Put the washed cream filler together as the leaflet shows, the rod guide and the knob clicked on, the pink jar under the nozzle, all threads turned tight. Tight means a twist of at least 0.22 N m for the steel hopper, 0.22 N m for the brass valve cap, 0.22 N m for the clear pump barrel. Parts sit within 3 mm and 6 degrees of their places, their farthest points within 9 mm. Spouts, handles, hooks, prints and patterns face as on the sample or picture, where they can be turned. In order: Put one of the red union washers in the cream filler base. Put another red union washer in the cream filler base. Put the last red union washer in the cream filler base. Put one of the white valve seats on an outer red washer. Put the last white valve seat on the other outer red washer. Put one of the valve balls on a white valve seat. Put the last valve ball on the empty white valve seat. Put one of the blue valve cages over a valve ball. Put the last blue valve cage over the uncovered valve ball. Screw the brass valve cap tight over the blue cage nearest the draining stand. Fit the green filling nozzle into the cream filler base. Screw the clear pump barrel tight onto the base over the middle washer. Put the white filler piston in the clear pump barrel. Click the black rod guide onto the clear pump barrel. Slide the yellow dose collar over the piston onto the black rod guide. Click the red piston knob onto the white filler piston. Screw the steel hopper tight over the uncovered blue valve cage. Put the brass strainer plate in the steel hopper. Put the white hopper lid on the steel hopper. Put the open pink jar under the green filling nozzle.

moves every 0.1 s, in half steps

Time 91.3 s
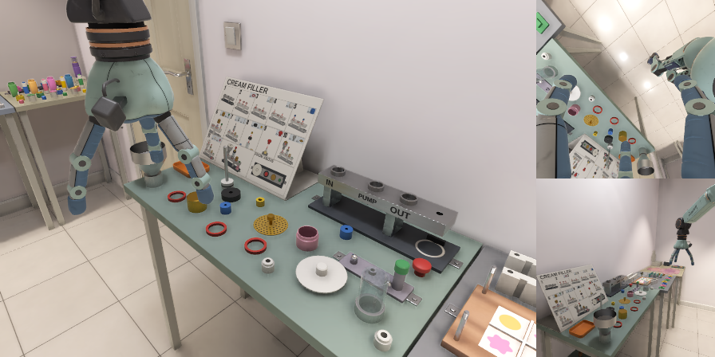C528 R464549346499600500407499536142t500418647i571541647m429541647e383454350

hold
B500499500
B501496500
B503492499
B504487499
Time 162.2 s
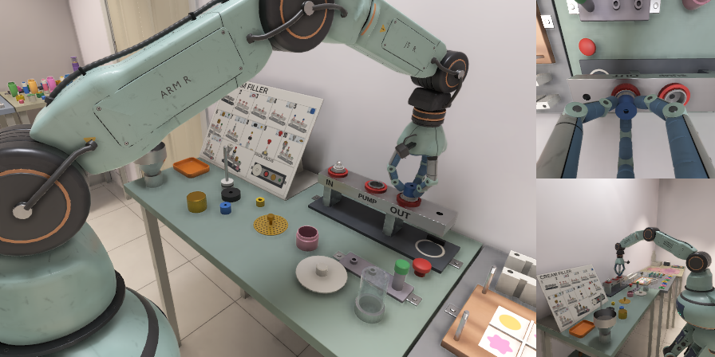C528 R580591417500600501475499597026t500479647i519511647m483510646e507501378

Rt500497500i503502500m497501500
R500496500t500495500i504503500m496502500
R497486501t500494500i505503500m494504500
R490478502t500494500i504502500m494504500
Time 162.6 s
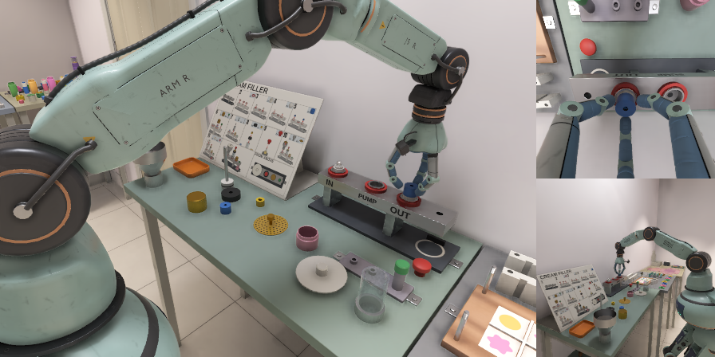C528 R579589417500600501475499597037t500474647i523514647m478513647e506500378

R463478510500502500500i503501500
R434482517500504500500
R412494523500506500500
R402510525500508500500
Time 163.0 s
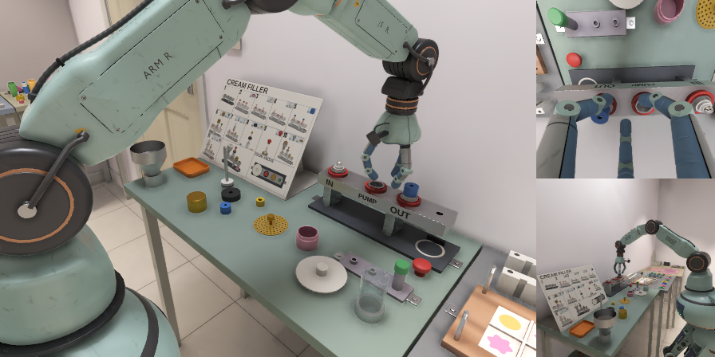C528 R564587421500600501479499598042t500471647i525515647m475515646e498490379

R397520525500510500500
R399522526500512500500
R397524527499514502500
R399526526499514502500
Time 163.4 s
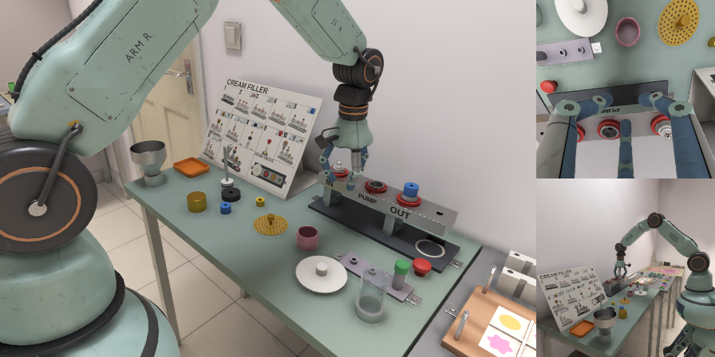C528 R542592427501600500488500599042t500471647i525515647m475515646e486480382

R397528525499514502500
R399528526500514500500
R399528526500514500500
R400528524501514503500
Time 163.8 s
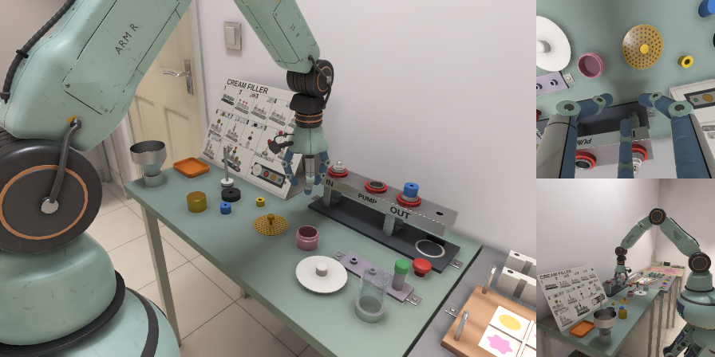C528 R520598432501600500499500600042t500471647i525515647m475515646e477476385

R399528526501514503500
R402528525500514500500
R399530526500514500500
R399530526501514503500
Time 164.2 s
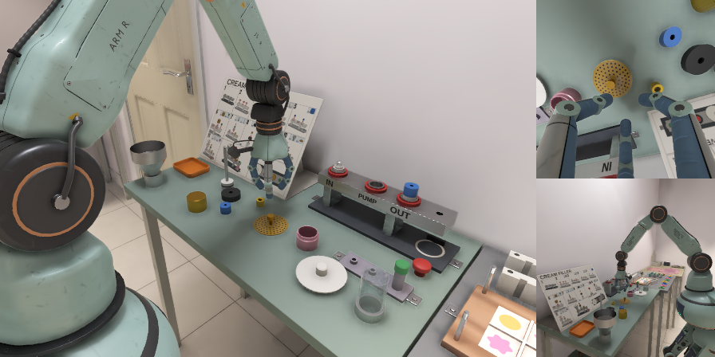C528 R498605438501600500509500600042t500471647i525515647m475515646e468475389

R399530526501512503500
R402530525500510500500
R409532524500508500500
R416532523501506503500
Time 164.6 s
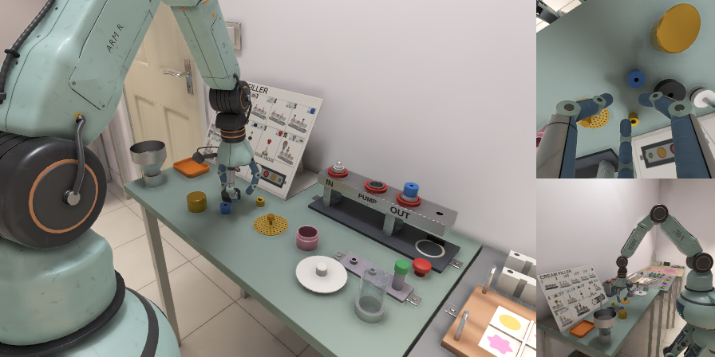C528 R478611443501600500517500599042t500471647i525515647m475515646e460476396

R443526515501504503500
R466522507
R488512503
hold
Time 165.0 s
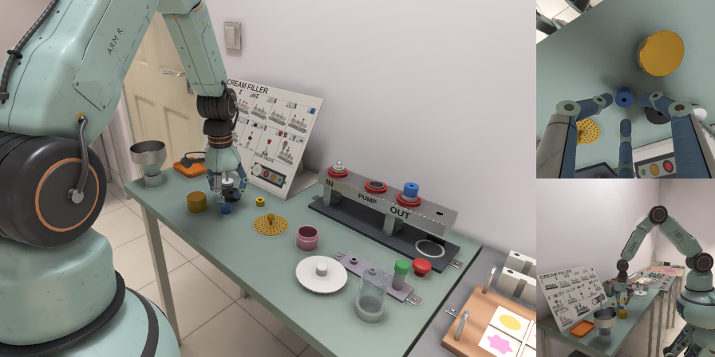C528 R471615444501600500518500598042t500471647i525515647m475515646e457479399

hold
hold
R499506497
R498512495
R500522496
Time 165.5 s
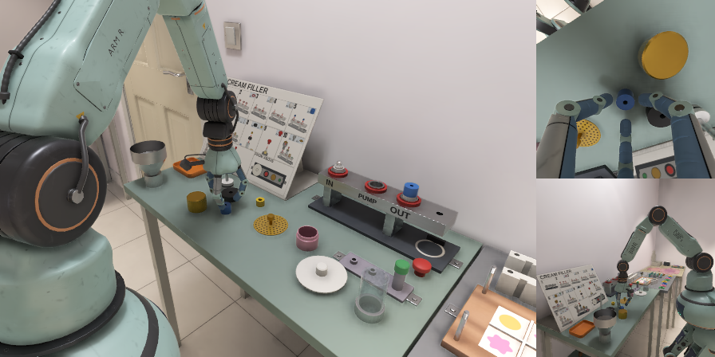C528 R471617444500600500518500598042t500471647i525515647m475515646e457479400

R501528498t500505500i496497500m504497500
R500526500
R500518500t500505500i496497500
Rt500505500i495498500m504498500
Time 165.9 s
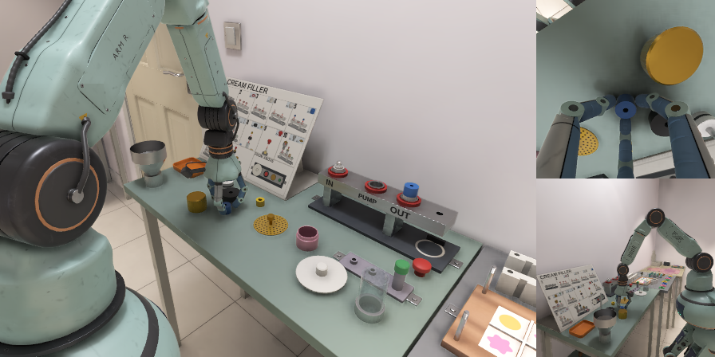C528 R471621444500600500518500598033t500476647i521512647m479512646e458482402

Rt500505500i495498500m504498500
R498500499t500505500i495498500m504498500
Rt500505500i495497500m504498500
Rt500502499i497498499m503498499
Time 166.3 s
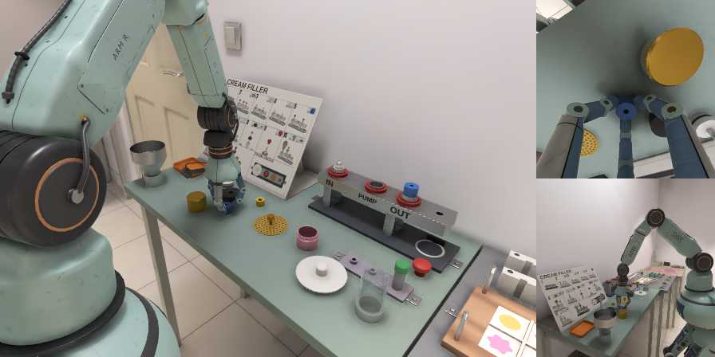C528 R471621444501600500518500598026t500480647i518511648m481511647e458483402

Rt500505497i493495496m507496496
R502500501t500508496i489493494m511494494
R508490501t500509496i489493494
R519478502
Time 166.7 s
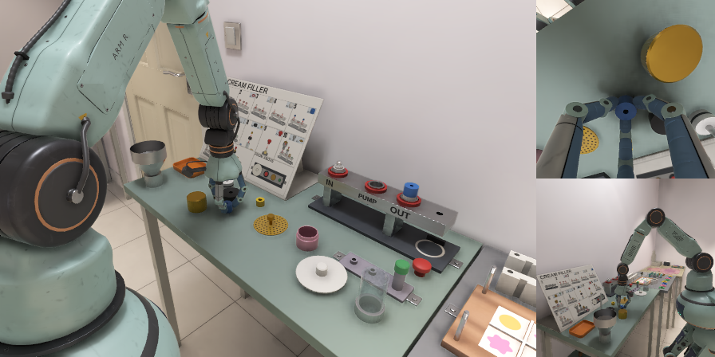C528 R472620444500600500518500598024t500480646i517510647m482510646e458482402

R542464503500496500500
R566452504500492500500
R582446507500488500500
R588446508500486500500
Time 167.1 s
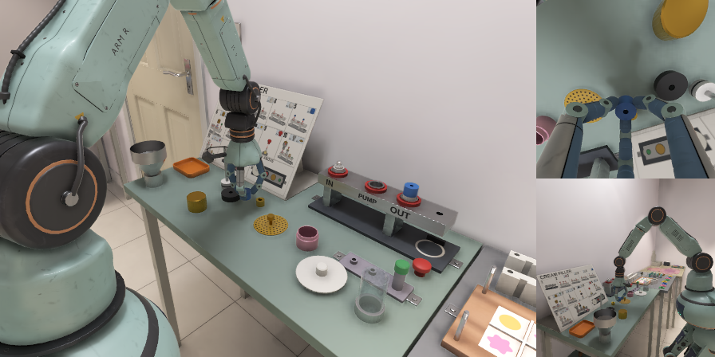C528 R487610445500600500511500599024t500480646i517510646m482510646e463479397

R593446507498484499500
R596448509499480497500
R595450508501480498500
R595450508500480500500
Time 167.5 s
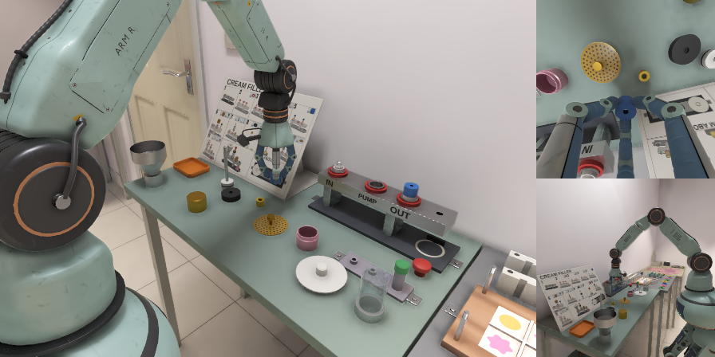C528 R507598447500600500497500600024t500480646i517510646m482510646e469478392

R597452507498478499500
R596456509499478497500
R596456509501482498500
R596456509501484498500
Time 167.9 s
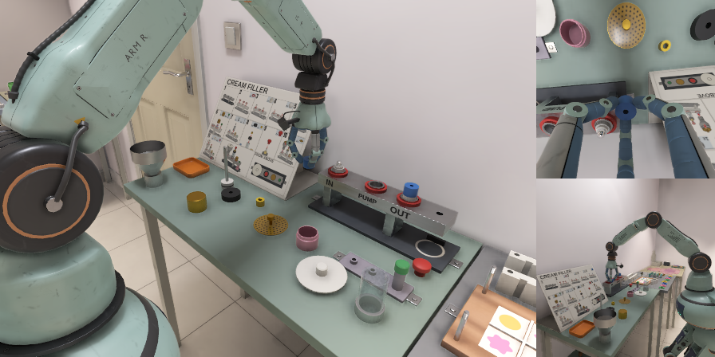C528 R528588449500600500482500598024t500480646i517510646m482510646e478482391

R593464507500486500500
R584472508498490499500
R563486505499494497500
R538498503501498498500
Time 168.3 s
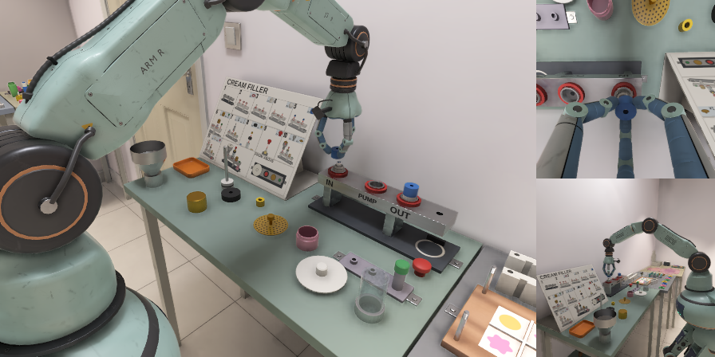C528 R544584450500600500475501597024t500480646i517510646m482510646e486489392

R517502501
hold
hold
hold
R497512501m509494496
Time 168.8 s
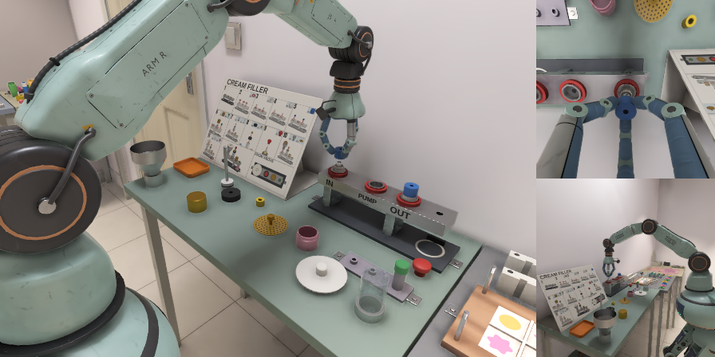C528 R545584450501600500475500597024t500480646i517510646m482510646e487491392

R497522501
R498526499
R500524500
R500522500
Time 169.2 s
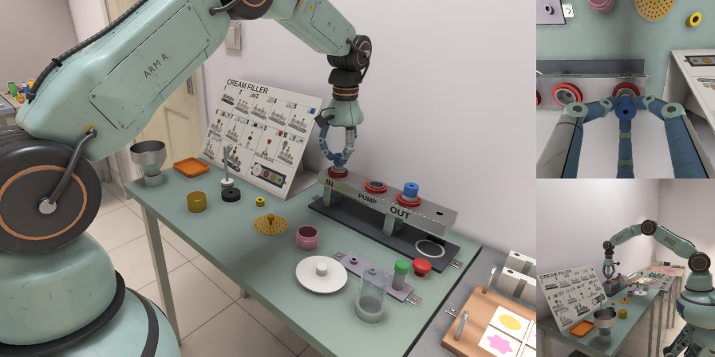C528 R545589450501600500475500597024t500480646i517510646m482510646e488492393

R500518500
R500510500
hold
hold
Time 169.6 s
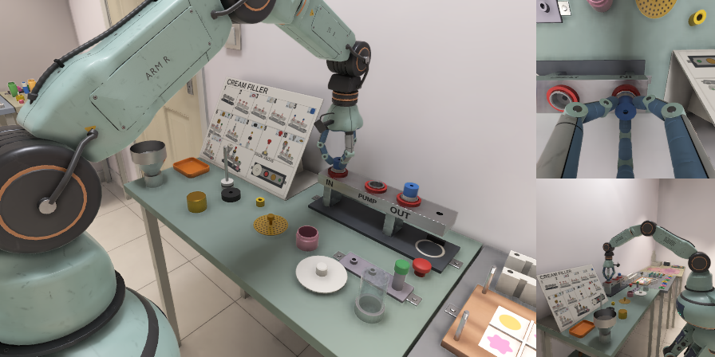C528 R545591450501600500475500597024t500480646i517510646m482510646e488493393

Rt500504498i495497497m505497498
R500498500t500500499i499500500m501500500
Rt500498500i502501500m498501500
R498496499t500496500i503502500m496502500
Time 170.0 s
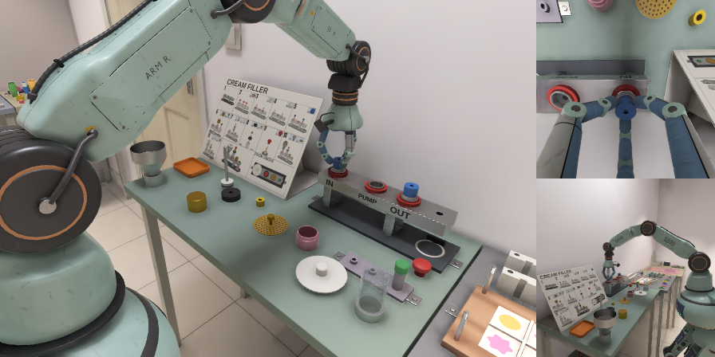C528 R545591450501600500475500597028t500478646i519511647m480511646e488493393

R492488503t500494501i506503500m495503500
R482482507500498500500t500497500i503501500m498502500
R452486514500494500500t500488500i511506500m489507500
R422496519500488500500t500485500i513507500m488507500
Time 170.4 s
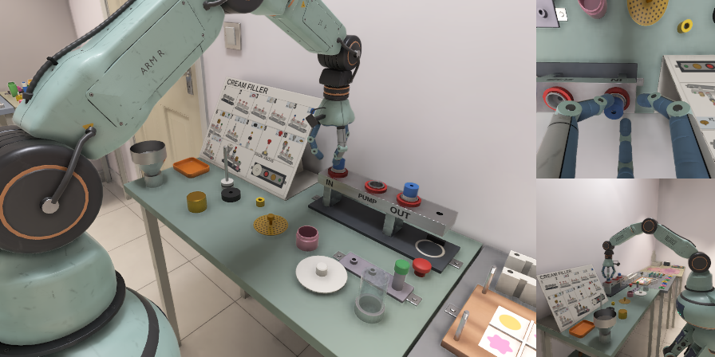C528 R538588453501600500472500596045t500469647i526515647m473515647e485490393

R403506519500480500500t500487500
R393516517500474500500m494504500
R390524511499470502500
R392526508499468502500i501501500m499501500
